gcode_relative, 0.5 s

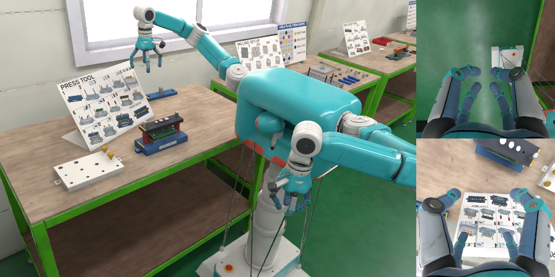R 309 -580 320, -1 0 -100, 92 -40 -1, 101, tips 0 -57 123, 57 0 123, 0 57 123, -57 0 123. L 401 290 213, 2 0 -100, 67 -74 1, 26, tips 0 20 123, 19 0 123, 0 -19 123, -19 0 123. Base. Camera 997 606 801, -57 -63 -53, -76 64 7

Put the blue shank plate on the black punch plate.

T1 G91 G1 X-21.6 Y-74.1 Z14.4 A0.0 B-0.5 C-4.4 S101.7
